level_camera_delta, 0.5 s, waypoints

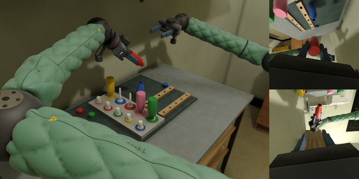R 113 308 1035, -67 7 -74, 74 17 -65, 53. L -2 364 871, 60 67 44, -34 -28 90, 36. Base. Camera 610, 1 51 86, 100 -1 0

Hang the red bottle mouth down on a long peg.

R500500500 L493526466470520557497 B500500500
